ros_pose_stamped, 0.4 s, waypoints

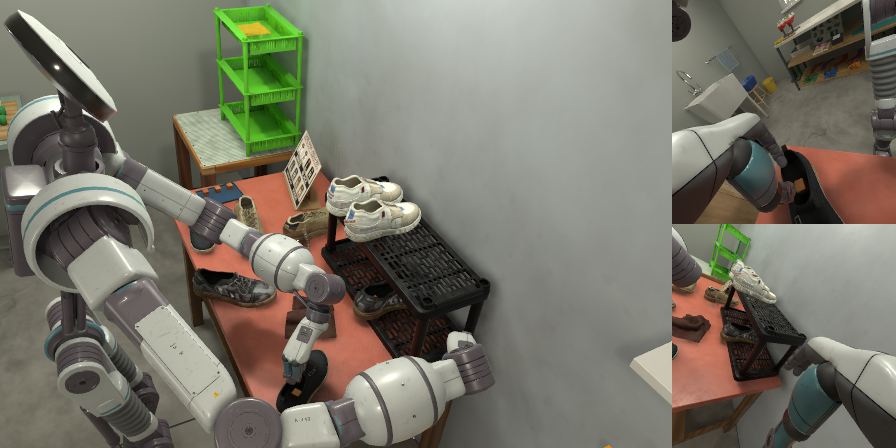R 698 -565 302, 12 13 -98, 70 69 18, 119, tips 21 -12 152, 30 128 154, 6 128 155. L 428 -287 120, 0 0 -100, 77 64 0, 14, tips 21 -34 153, 23 -82 154, 9 -55 89. Base. Camera -20 -1189 1399, 40 69 -61, 88 -46 7
right_pose: {position: {x: 0.6979, y: -0.5646, z: 0.3022}, orientation: {x: 0.382, y: 0.920, z: 0.082, w: 0.032}}
right_gripper: {position: 0.1190}
right_thumb: {thumb_x: 0.0209, thumb_y: -0.0121, thumb_z: 0.1523}
right_index: {index_x: 0.0296, index_y: 0.1279, index_z: 0.1538}
right_middle: {middle_x: 0.0057, middle_y: 0.1284, middle_z: 0.1546}
left_pose: {position: {x: 0.4284, y: -0.2867, z: 0.1197}, orientation: {x: 0.425, y: 0.905, z: 0.000, w: 0.001}}
left_gripper: {position: 0.0137}
left_thumb: {thumb_x: 0.0210, thumb_y: -0.0342, thumb_z: 0.1526}
left_index: {index_x: 0.0229, index_y: -0.0819, index_z: 0.1544}
left_middle: {middle_x: 0.0089, middle_y: -0.0547, middle_z: 0.0887}
base: {forward: 0.0000, left: 0.0000, turn_left: 0.000}

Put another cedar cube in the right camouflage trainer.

right_pose: {position: {x: 0.6979, y: -0.5639, z: 0.3022}, orientation: {x: 0.382, y: 0.920, z: 0.082, w: 0.032}}
right_thumb: {thumb_x: 0.0209, thumb_y: -0.0121, thumb_z: 0.1524}
right_middle: {middle_x: 0.0057, middle_y: 0.1287, middle_z: 0.1547}
left_pose: {position: {x: 0.4777, y: -0.1577, z: 0.1687}, orientation: {x: 0.297, y: 0.955, z: 0.002, w: 0.000}}
left_gripper: {position: 0.0206}
left_thumb: {thumb_x: 0.0210, thumb_y: -0.0292, thumb_z: 0.1526}
left_index: {index_x: 0.0219, index_y: -0.0859, index_z: 0.1544}
left_middle: {middle_x: 0.0089, middle_y: -0.0547, middle_z: 0.0917}
base: {forward: 0.0000, left: 0.0001, turn_left: 0.000}
